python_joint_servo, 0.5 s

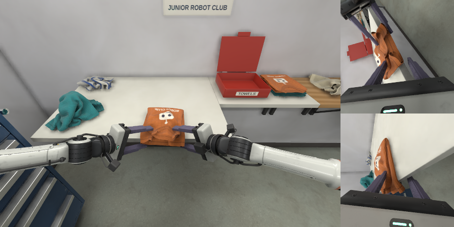R joints 57 44 -84 102 -151 23 -51, 570 -40 769, 61 61 -50, -35 -36 -86, 75. L joints 72 52 -104 104 10 -13 -23, 569 101 770, 62 -61 -50, -35 35 -87, 75. Torso joints 271. Base. Head 0 40. Camera 155 0 1249, 76 0 -64, 0 -100 0
right.servo_j([1.001, 0.765, -1.474, 1.780, -2.634, 0.399, -0.886])
right.gripper.move(0.075)
left.servo_j([1.263, 0.908, -1.822, 1.807, 0.182, -0.218, -0.408])
left.gripper.move(0.075)
torso.move(0.271)
base.move(0.000, 0.000, 0.000)
head.move(-0.001, 0.701)

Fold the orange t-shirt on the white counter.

right.servo_j([0.999, 0.749, -1.477, 1.754, -2.633, 0.389, -0.891])
left.servo_j([1.254, 0.892, -1.818, 1.784, 0.179, -0.214, -0.407])
head.move(-0.002, 0.701)
